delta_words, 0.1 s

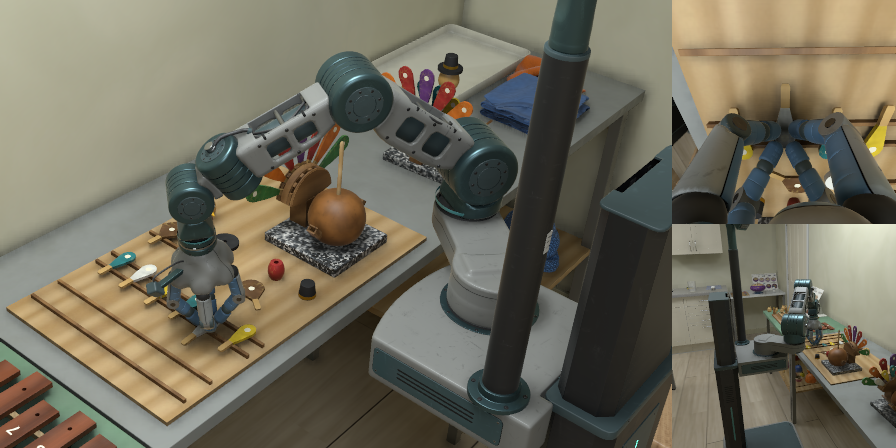R -148 1074 1304, 9 99 12, -9 -11 99, 15, tips 0 -18 157, 20 0 157, 0 16 157, -15 0 157. Base. Camera 1114, 3 56 83, 100 -6 0

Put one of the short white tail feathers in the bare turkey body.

R up 1 open 25t500481500i515500499m500519500r479500500
